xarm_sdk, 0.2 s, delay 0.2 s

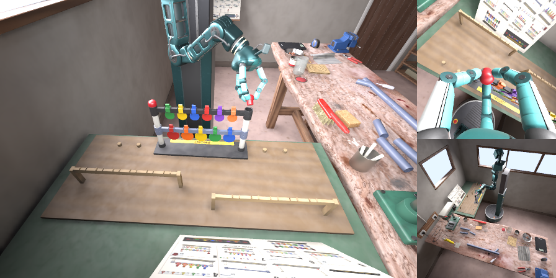R 324 332 270, 63 26 -73, 28 -95 -10, 24, tips 0 -20 151, 18 10 152, -18 10 151. Base. Camera 888 318 612, -69 -16 -71, -23 97 1
arm.set_servo_cartesian([323.8, 331.5, 269.6, -172.2, -42.6, 11.1])
arm.set_gripper_position(138)
arm.move_thumb(0.0, -19.9, 151.3)
arm.move_index(17.6, 10.1, 151.6)
arm.move_middle(-18.0, 10.4, 151.4)
base.move(0.0, 0.0, 0.0)

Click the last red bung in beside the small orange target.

arm.set_servo_cartesian([329.1, 333.4, 276.8, -175.3, -26.0, 12.7])
arm.set_gripper_position(53)
arm.move_thumb(0.0, -12.3, 148.8)
arm.move_index(7.6, 4.1, 147.1)
arm.move_middle(-8.5, 4.4, 146.9)
base.move(0.1, 0.0, 0.0)
